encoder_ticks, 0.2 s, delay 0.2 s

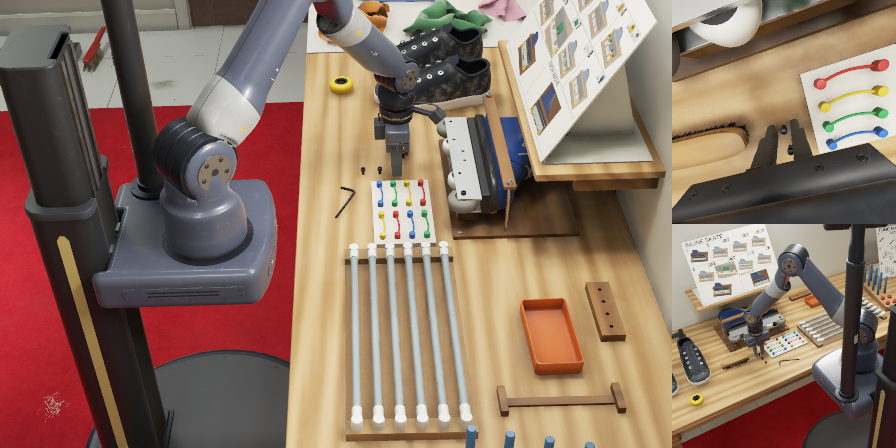R joints -40 51 88 0 41 40, 415 296 18, 0 0 -100, -1 -100 0, 20. Torso joints 464. Base. Camera 326 -1271 1144, -2 78 -63, 100 0 -4
1595,2626,3052,2045,2514,2507,20,464,0,0,2048

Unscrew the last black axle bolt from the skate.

1598,2589,3053,2045,2549,2503,20,464,0,0,2048
